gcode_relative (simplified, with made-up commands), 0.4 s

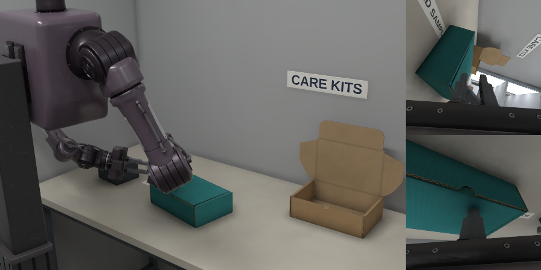R 430 43 93, 43 25 -87, -51 86 0, 0. L 409 179 120, 74 -64 -21, 28 -1 96, 20. Base. Camera -509 -1260 832, 60 73 -33, 77 -64 -3

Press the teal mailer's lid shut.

T1 G91 G1 X-1.5 Y0.6 Z-8.7 A0.0 B0.0 C0.0 S0.3
T2 G91 G1 X0.0 Y0.2 Z0.4
